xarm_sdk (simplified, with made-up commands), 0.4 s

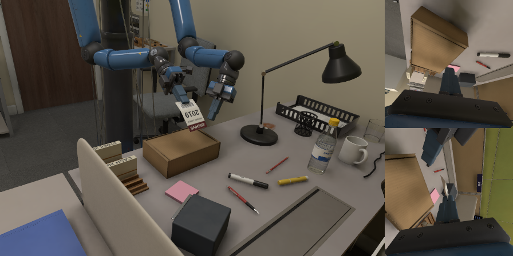R 595 0 225, 89 2 -46, 46 7 88, 0. L 628 101 164, 25 -51 -82, 90 43 0, 0. Base. Camera 1311 -454 566, -73 51 -46, 53 84 10
right.set_servo_cartesian([595.0, -0.2, 224.5, 117.7, 2.9, 92.7])
right.set_gripper_position(2)
left.set_servo_cartesian([628.3, 101.4, 164.1, 179.7, 34.6, 115.6])
left.set_gripper_position(0)
base.move(0.0, 0.0, 0.0)

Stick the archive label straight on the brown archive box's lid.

right.set_servo_cartesian([595.2, -0.3, 211.7, 117.7, 2.9, 92.7])
right.set_gripper_position(0)
left.set_servo_cartesian([628.8, 100.6, 163.9, 179.7, 34.5, 115.6])
left.set_gripper_position(1)
base.move(0.1, -0.2, 0.0)
